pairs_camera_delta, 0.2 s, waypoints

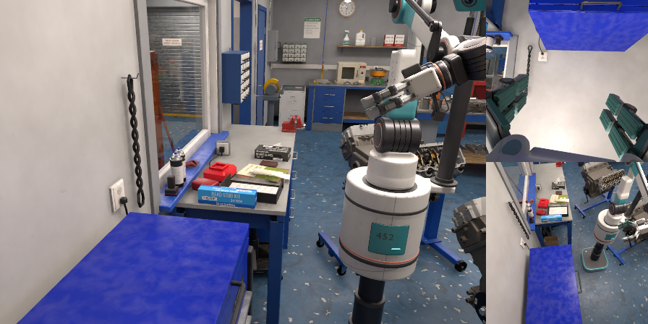R 286 -123 871, -87 38 32, -29 15 -95, 120. Camera 1775, 1 -94 -34

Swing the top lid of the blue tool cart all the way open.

position x=-25 y=+46 z=+8 rotation rx=-7.5 ry=+5.2 rz=-1.3
